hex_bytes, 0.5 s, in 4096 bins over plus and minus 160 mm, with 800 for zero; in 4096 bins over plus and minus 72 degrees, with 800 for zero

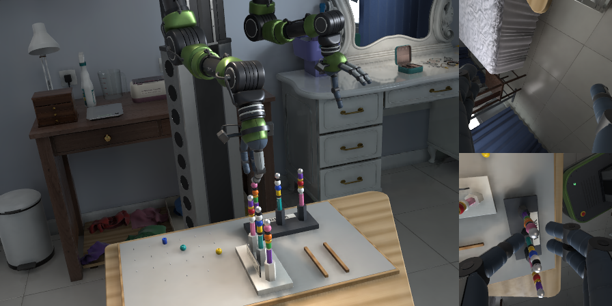R 18 483 1085, -6 97 22, -25 -23 94, 24, tips 0 -21 146, 12 20 146, -12 20 146. L 358 424 1516, 38 76 -53, -40 65 64, 126, tips 0 75 145, 12 -74 147, -12 -74 147. Base. Camera 670, -3 37 93, 100 9 0

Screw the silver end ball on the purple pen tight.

8067E8853800800800CE5800800800800800800800800800800800800800800800000800800800800800800800800800800800800
